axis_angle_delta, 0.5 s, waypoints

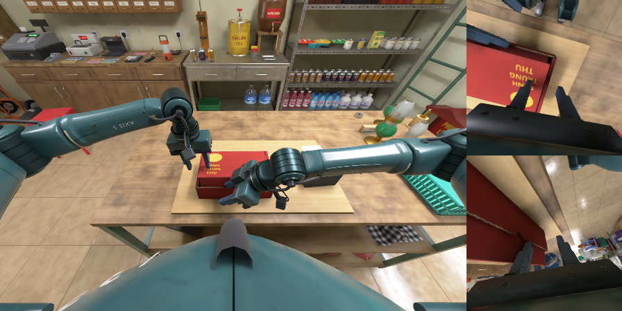R 354 20 106, 16 62 -77, -96 26 1, 48. L 441 111 128, 2 -7 -100, -4 100 -8, 48. Base. Head 0 46. Camera 110 0 516, 69 0 -72, 0 -100 0

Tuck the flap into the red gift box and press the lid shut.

right position: 0.0 0.0 0.0; rotation: 0.48 -0.85 0.21 0.1; gripper: 4.8
left position: -0.1 0.0 -0.2; rotation: 0.75 0.52 -0.40 0.3
base: 0.0 0.0 0.0
